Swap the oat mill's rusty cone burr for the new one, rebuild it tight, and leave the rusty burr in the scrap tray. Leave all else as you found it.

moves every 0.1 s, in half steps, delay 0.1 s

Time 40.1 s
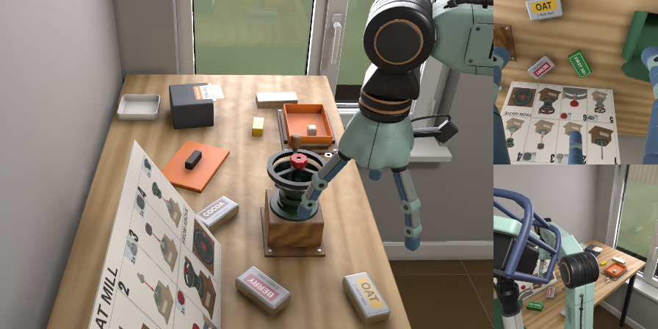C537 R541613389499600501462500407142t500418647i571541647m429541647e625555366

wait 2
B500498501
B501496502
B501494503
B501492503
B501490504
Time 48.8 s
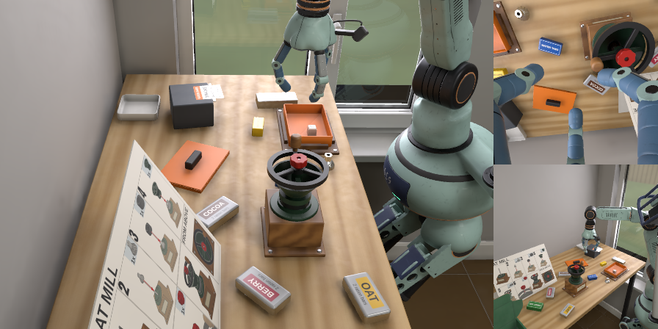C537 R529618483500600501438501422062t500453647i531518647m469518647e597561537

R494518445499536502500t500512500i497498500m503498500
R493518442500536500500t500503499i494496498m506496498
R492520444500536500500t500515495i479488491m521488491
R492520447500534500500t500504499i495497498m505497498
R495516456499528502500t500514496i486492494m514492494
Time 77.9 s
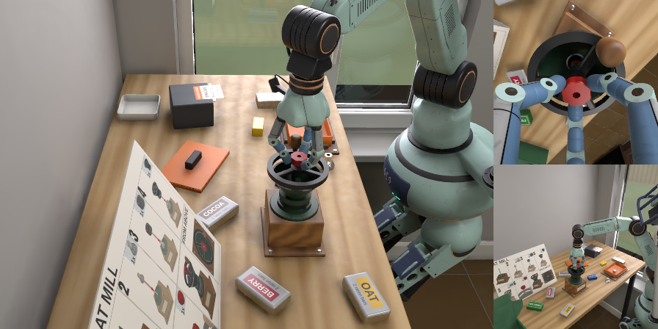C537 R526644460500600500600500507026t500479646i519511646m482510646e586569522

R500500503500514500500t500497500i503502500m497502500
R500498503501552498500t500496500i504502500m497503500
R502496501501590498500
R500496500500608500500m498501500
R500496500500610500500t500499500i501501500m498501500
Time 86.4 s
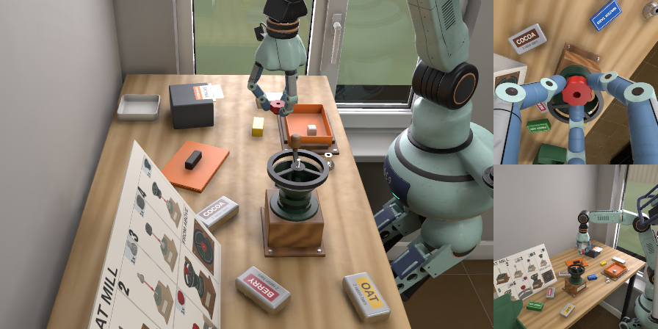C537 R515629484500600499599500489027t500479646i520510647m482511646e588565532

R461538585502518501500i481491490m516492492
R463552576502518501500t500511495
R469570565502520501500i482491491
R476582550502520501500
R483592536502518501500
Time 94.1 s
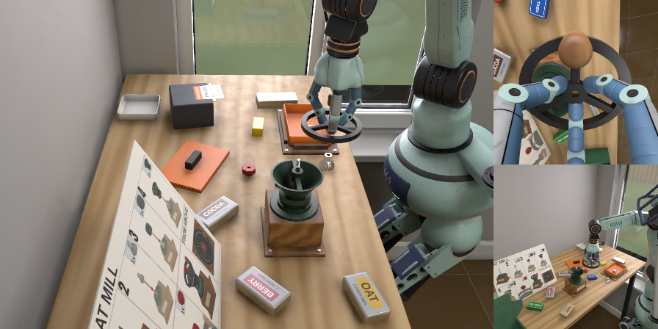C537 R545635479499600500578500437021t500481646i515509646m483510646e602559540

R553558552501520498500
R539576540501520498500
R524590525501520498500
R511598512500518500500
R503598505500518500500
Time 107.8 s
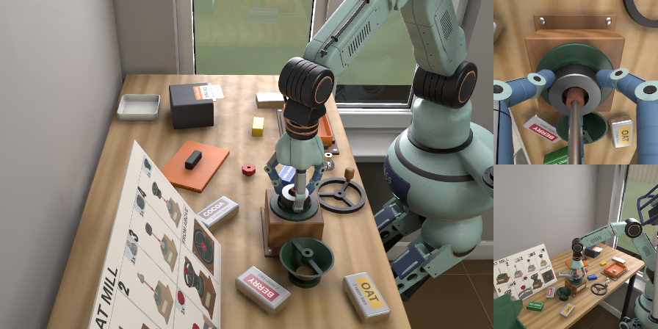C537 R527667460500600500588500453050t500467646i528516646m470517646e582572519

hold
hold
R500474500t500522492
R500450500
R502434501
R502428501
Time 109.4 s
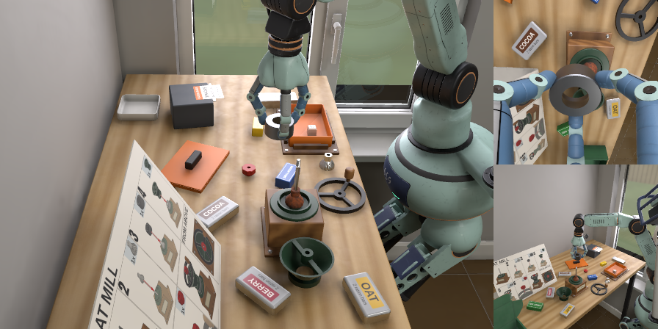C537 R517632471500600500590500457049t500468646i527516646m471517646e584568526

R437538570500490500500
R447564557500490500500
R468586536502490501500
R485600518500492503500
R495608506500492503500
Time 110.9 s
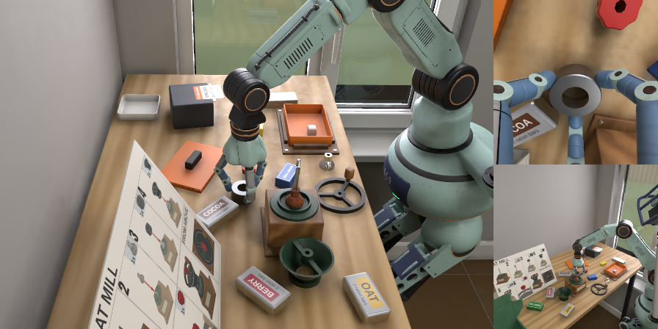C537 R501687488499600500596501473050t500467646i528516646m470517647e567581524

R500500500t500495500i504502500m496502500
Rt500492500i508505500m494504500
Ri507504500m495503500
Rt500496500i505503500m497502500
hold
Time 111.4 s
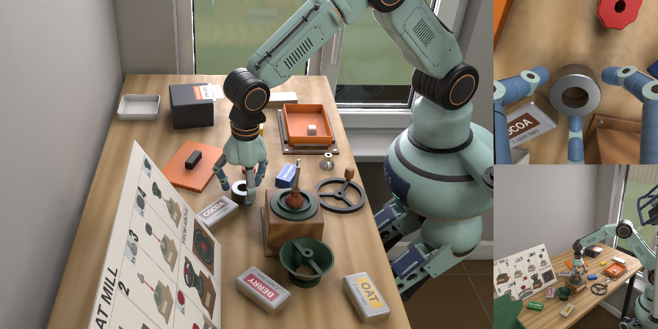C537 R501687488499600500596501473066t500459646i535520646m464521647e567581524

hold
R500474500
R500444500498500499500t500506500i495497500m505497500
R500416500t500512500i490494500m511494500
R500398500
R500390500t500512500i490494500m511494500
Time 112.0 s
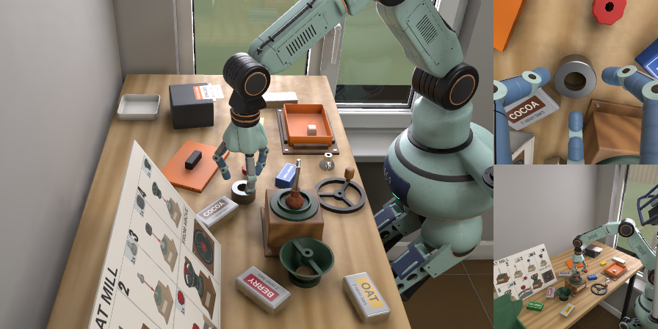C537 R501676488500600500596500473059t500463646i533519646m467519647e570577526

R500392500t500504500
R504392495t500504499i495497499m505497498
R510396488501498498500t500504500i497498500m504498500
R526406472t500501500i499500500m502499500
R542420452t500505499i494496498m507496498
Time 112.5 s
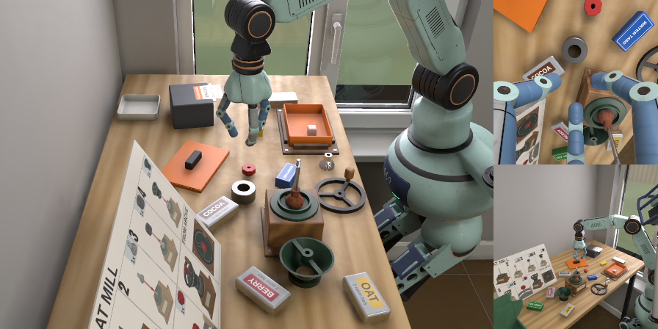C537 R502647487500600500596500474035t500474646i522513646m478513646e577571529

R559450435t500502500i498499500m501499500
R568476424t500504499i496498499m504497498
R574492421t500500501i501501501m498501501
R570502425t500503499i496498499m504498499
R554524441t500498501i502501501m498501501
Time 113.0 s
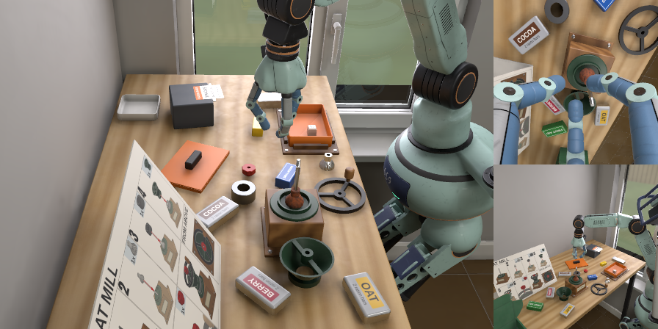C537 R518634470500600500597500474026t500478646i519511645m482510645e585568526

R535550461t500499501i501500501m498501501
R515578482t500498501
R504596495
R500596500
R500582500
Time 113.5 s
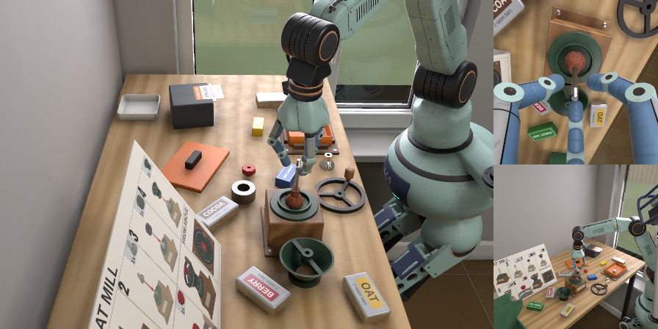C537 R527650460500600500597500474029t500477647i520511646m481511646e585569521

R500558500
R500538500
R502518501
hold
R500500500
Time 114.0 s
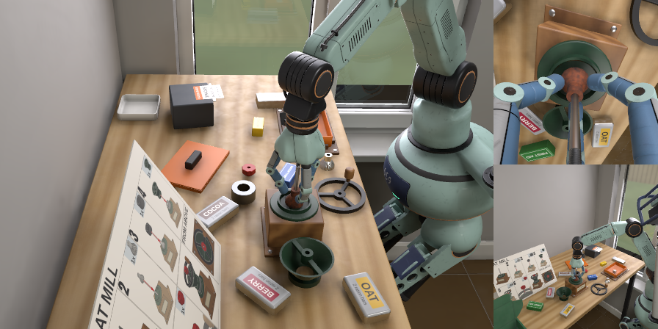C537 R527665460500600500597500474029t500477647i520511646m480511646e583572519

Rt500505500i496498500m504498500
hold
Rt500505500i496498500m504498500
Rt500505500i496498500m504498500
Rt500505500i496498500m504498500
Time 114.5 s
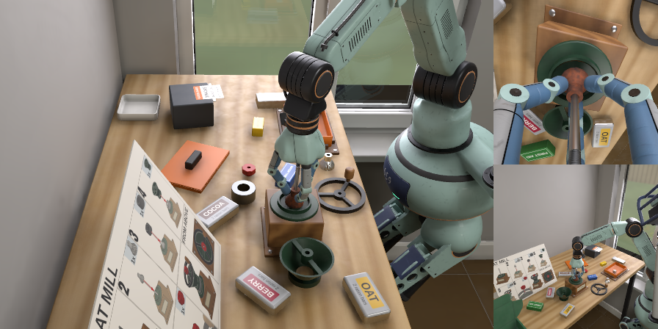C537 R527665460500600500597500474020t500482647i516509647m484509646e583572519

Rt500505500i496498500m504498500
Rt500500499i496498500m502499500
Rt500499500i496497500m500500499
Rt500504498i497498498m504497498
Rt500510497i492495495m510494495
Rt500512495i489494493m513492493
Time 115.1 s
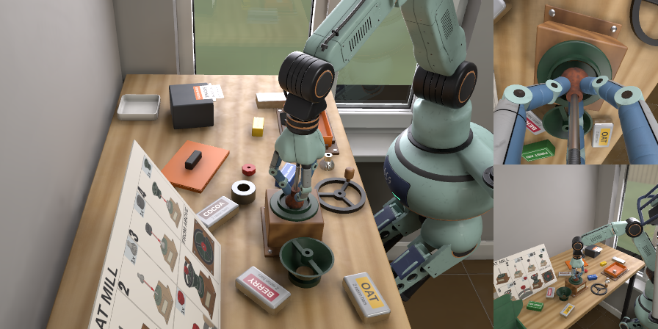C537 R527665460500600500597500474014t500485647i512507647m486508647e583572519

hold
hold
Ri489494494
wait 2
R500474500500506500500
R500450500500510500500
R500436500500512500500
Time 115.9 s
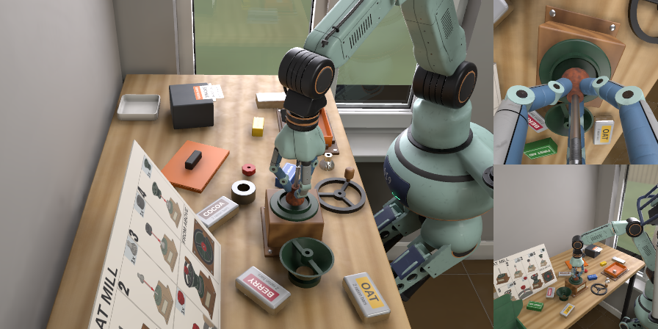C537 R527661460500600500596500471012t500487647i511507646m487508646e583571520

R500430500500514500500t500510495m513492493
R500428500500514500500t500511495i487493493m515491492
R500430500500514500500t500513493i485492491m516490490
R500432500501514498500m517490490
R499434502501516498500
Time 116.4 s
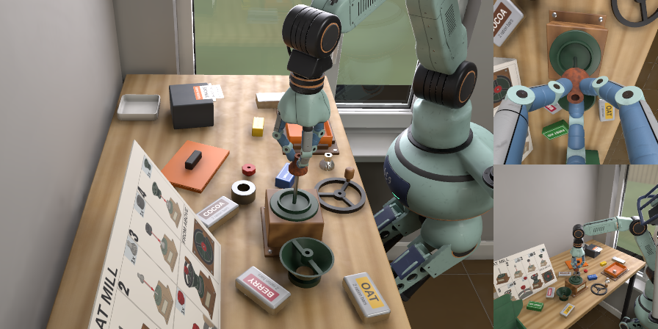C537 R527644460500600499592500460011t500487646i511507646m487508646e586568523

R488438514500520500500
R474450531500524500500
R454470555500528500500
R437490575500530500500
R431502586500532500500
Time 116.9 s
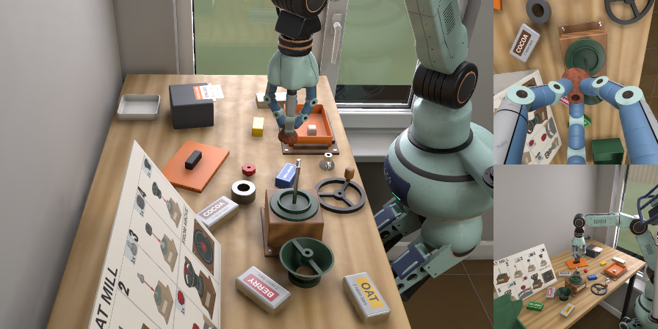C537 R519630469500600499580500440011t500487646i511507646m487509646e586568525

R431504586502530501500
R431506586503530500500
R432508584501530498500
R431512586502530501500
R431516586502528501500
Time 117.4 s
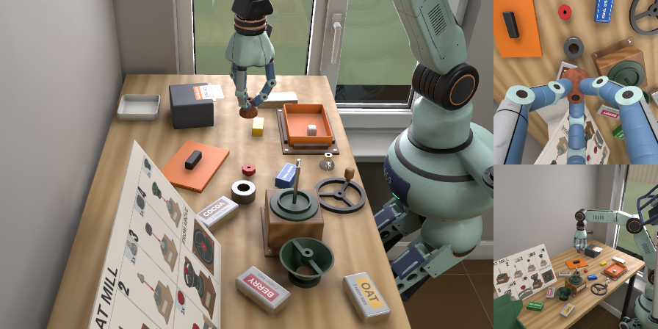C537 R500631493501600500559499419011t500487646i511507646m487509646e579570531

R432516581502526501500i485493491
R432520581500528503500
R434522583499526504500
R435522584501526506500
R434524583499526510500
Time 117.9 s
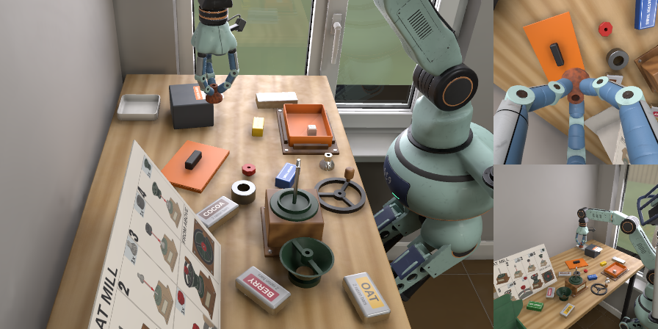C537 R484636514499600499539499408011t500487646i511507646m487509646e568576537

R434524583497526513500
R435522584498526514500
R435524584498526514500
R434524583498526514500
R432524581498526514500
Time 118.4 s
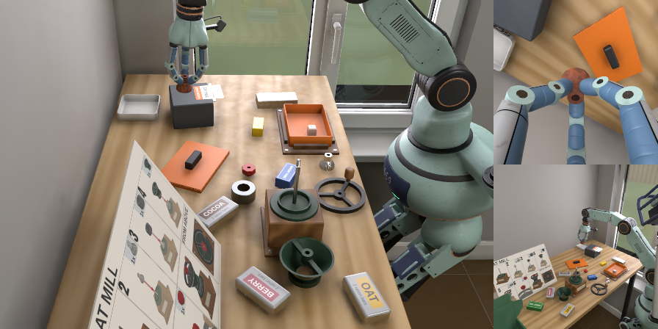C537 R463643540488599498512500401011t500487646i511507646m487509646e559583545

R434524583500526516500
R434524583500526516500
R434522583497526516500
R432524581497526516500i485494492
R435532578497528516500
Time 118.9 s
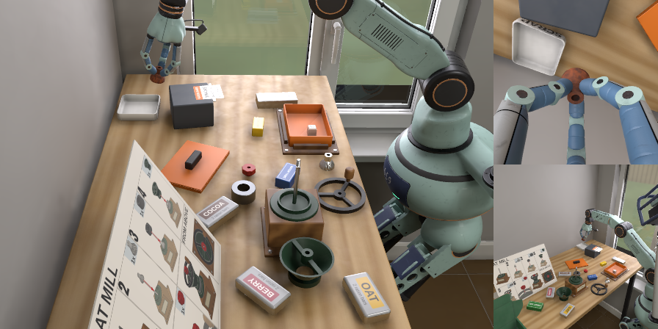C537 R445650563475597501487498401011t500487646i511507646m487509646e548596554

R439542574497528516500
R450558560495528512500
R464570543495528509500
R479568522495522503500
R491558508494516501500
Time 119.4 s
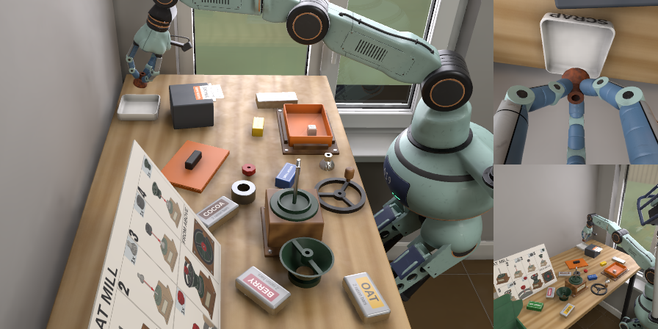C537 R432665580466594505463492408011t500487646i511508646m487509646e539615563

R496536502497510500500
hold
hold
hold
hold
R499518502
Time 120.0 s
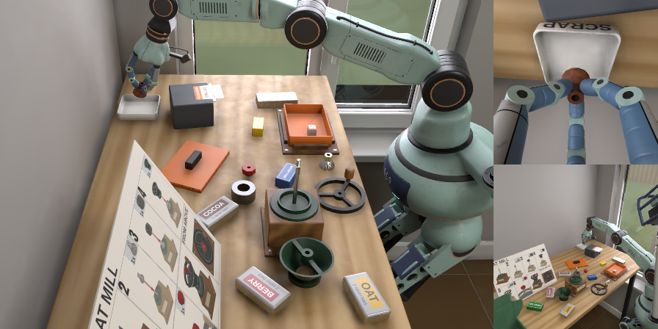C537 R431671580467594505457490410011t500487646i511508646m487509646e538618563

R497536500500500497500
R497544500
R500544500500500497500
R500534500
R500526500t500510495i489495494m514493492
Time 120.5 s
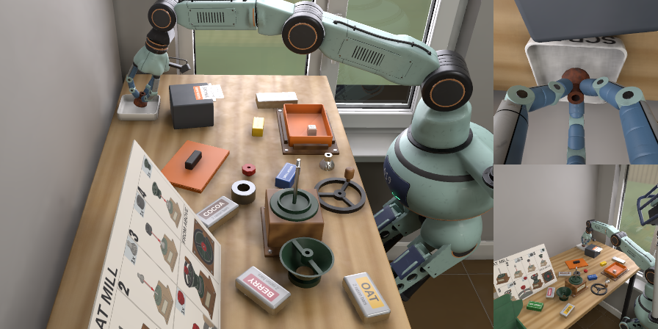C537 R431680580469595505457490410011t500487646i511508646m487509646e536622564

R500514500t500503499i496498499m505497498
Rt500499500i501501500m499500500
Rt500496500i503502500m497501500
Rt500495500i505502500m496502500
Rt500490500i508504500m494503499
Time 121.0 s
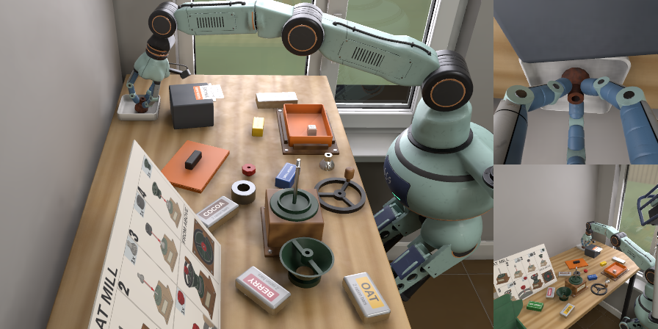C537 R431683580469595505457490410015t500486646i512509646m485510647e536623564

Rt500493500i507503500m495502499
Ri504502500m497501500
Ri502500500
hold
hold
R500474500
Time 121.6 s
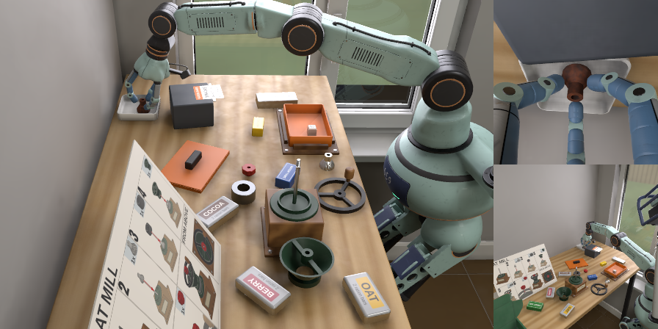C537 R431683580469595505457490410030t500477646i520511646m480512647e536623564

R501446498502498501500
R508424496504488501500
R518414491506476499500
R534422484507472495500
R550440474507470488500
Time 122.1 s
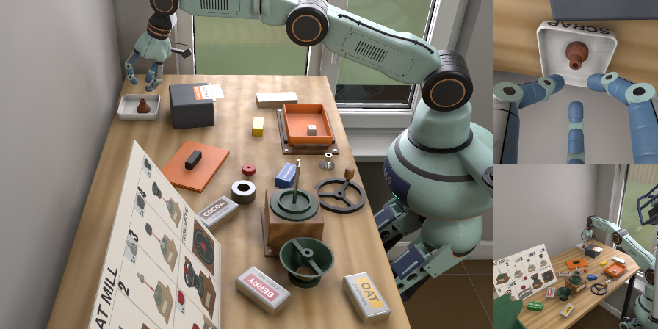C537 R432668579468595504466493406030t500477646i520511646m480512647e538616563

R569462464506470484500
R585482457506470484500
R595492454504470485500
R597496453503472484500
R597500453503472484500
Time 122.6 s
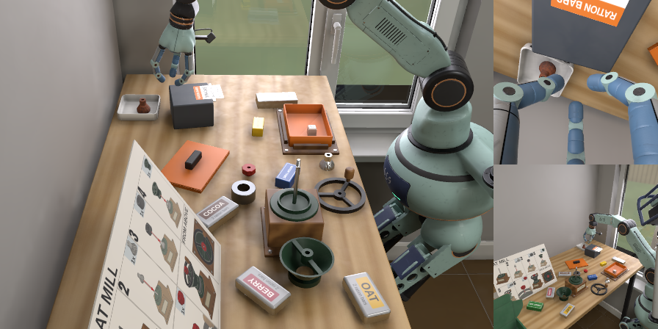C537 R455659568479598502496501400030t500477646i520511646m480512647e552591557

R597500453503472484500
R595500452501472483500
R594500453500472484500
R595500452500470484500
R595500452500470484500
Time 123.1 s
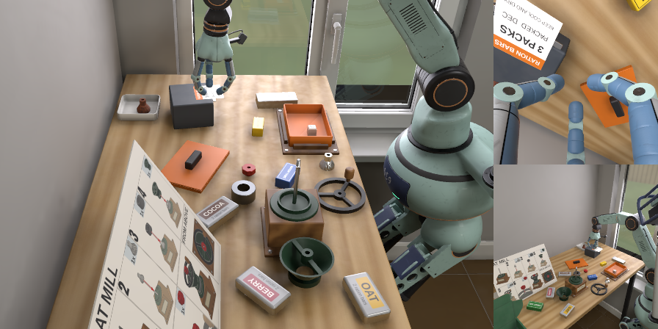C537 R482659555492600500523502403030t500477646i520511646m480512647e569574551

R594500453500472487500
R594500453499472492500
R595500452499472494500
R595500452500472497500
R594500453501470498500
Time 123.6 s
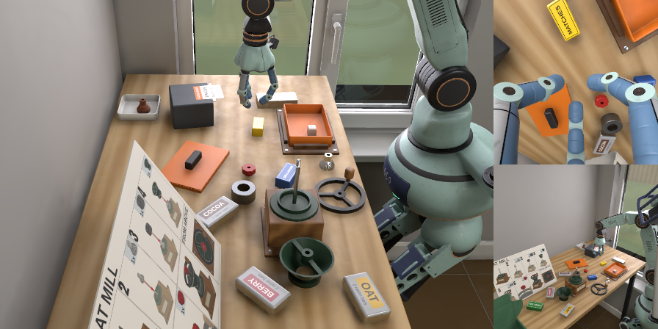C537 R508659542499600500549500413030t500477646i520511646m480512647e587564547

R595498452501470498500
R597498453500472497500
R597500453498472499500
R595500452498472499500
R592502452500470497500
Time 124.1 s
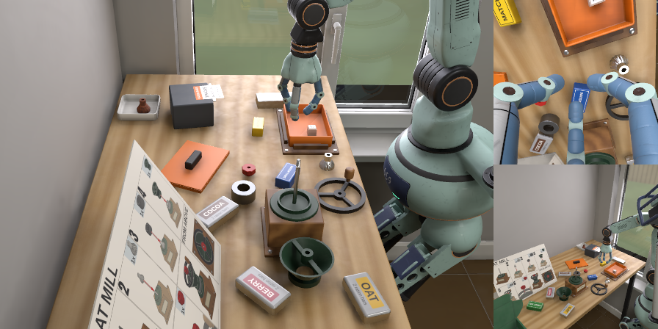C537 R535659528499600500571501429030t500477646i520511646m480512647e608557548

R581518458500470497500
R565536466498470499500
R539548478498474499500
R518548491498482499500
R505532497498490499500
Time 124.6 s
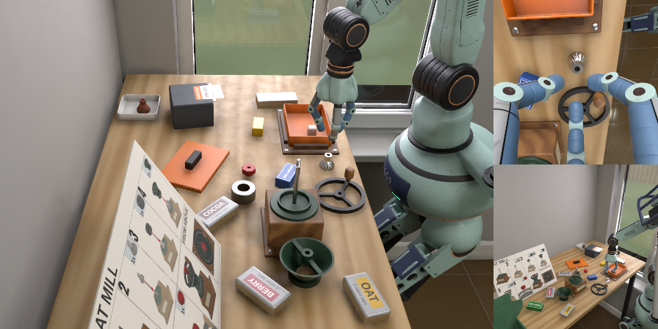C537 R552668520499600501587501451030t500477646i520511646m480512647e617555552

hold
hold
hold
R499520502
R499542502
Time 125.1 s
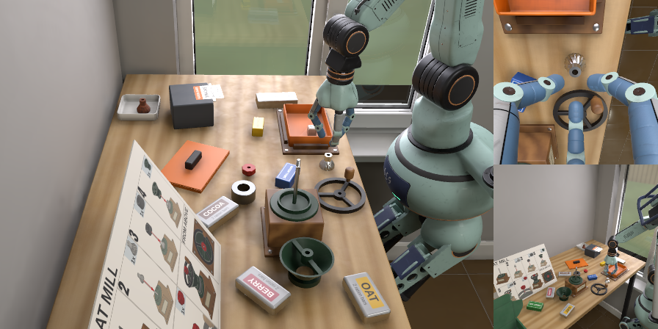C537 R553671519499600500588501453030t500477646i520511646m480512647e615555551

R499552502
R500552500
R500544500
R500530500500500500500
R502516501
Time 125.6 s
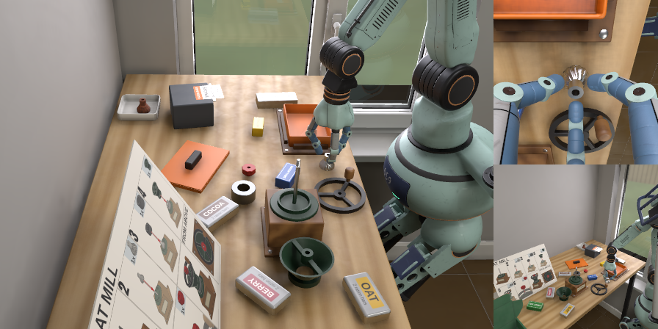C537 R553684520500600500588500453030t500477646i520511646m480512647e606557546

hold
hold
Rt500504501i496498501m505497500
hold
Rt500505500i496498500
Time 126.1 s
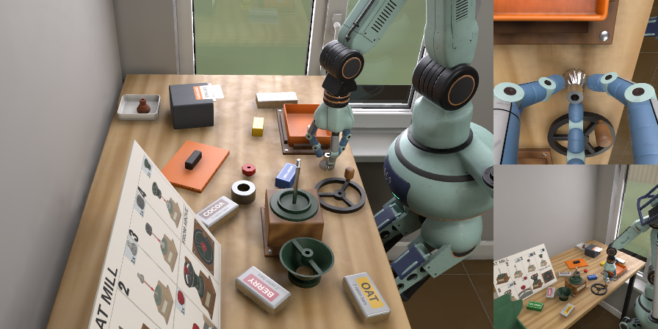C537 R553685520500600500588500453027t500479647i519511647m481511647e605557546

Rt500506500i494497500m505497500
Rt500506500i494497500m505497500
Rt500505500i495497500m505497500
Rt500501499i494496499m500500499
Rt500503499i496497498m504497498
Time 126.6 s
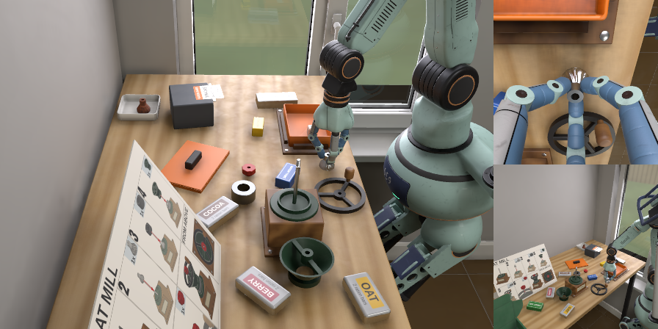C537 R553685520500600500588500453014t500485647i512507648m486509647e605557546

Rt500508496i490494494m511493494
Rt500511495i488493492m515491492
Rt500511495
Ri489495494
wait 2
R498474499
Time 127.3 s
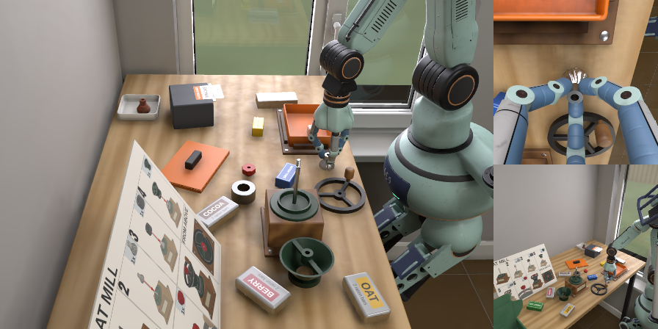C537 R553685520500600500588500453011t500487647i511506647m487508647e605557546

R498444499
R498418499
R498404496i488494493m514491492
R496396489t500512494i486493492m516490491
R491394482t500513494i485493491m517489490
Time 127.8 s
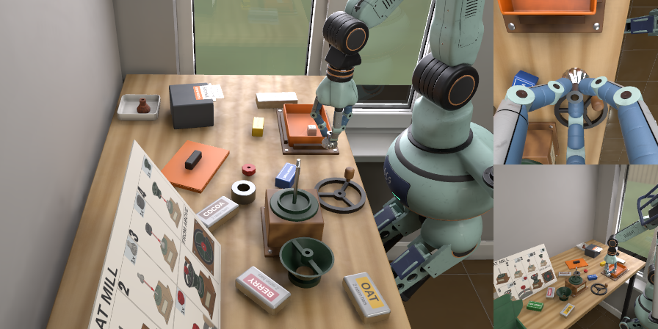C537 R552666519499600500588501453011t500487647i511506646m487508647e616555551

R485396472t500513493i484492490m518489489
R482402459
R476414444
R469424430
R461438418
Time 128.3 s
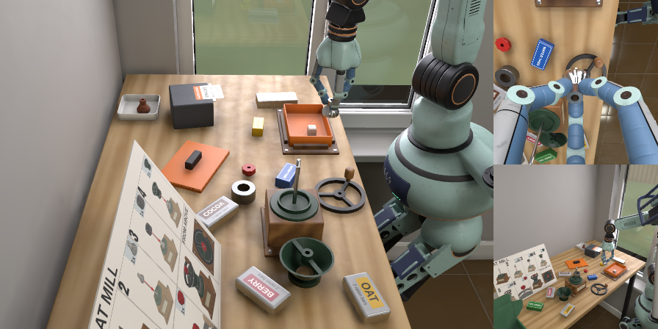C537 R548639508499600500588501453011t500487646i510506646m487508647e620555554

R459452411
R457466405
R457478402
R457490399
R458498400
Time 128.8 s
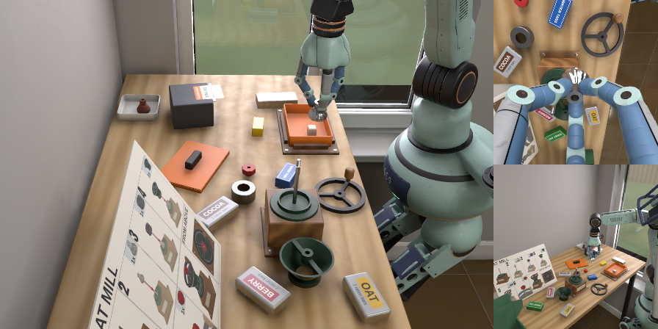C537 R536628483500600501588500453011t500487646i510506646m487508647e603558542

R459504406
R462510414i484493491
R473526439
R484538469
R495526491
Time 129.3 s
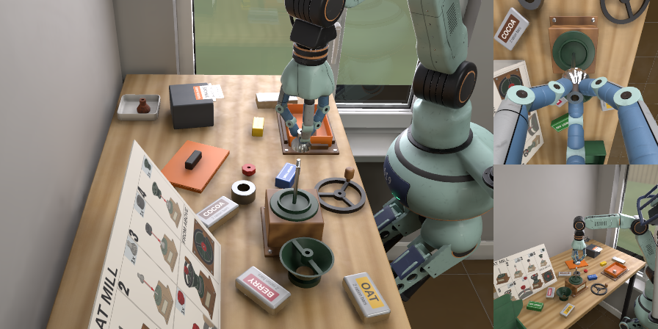C537 R527632461500600501588500453011t500487646i510506646m486508647e588567524

hold
hold
R500500500
R500502500
R501508498
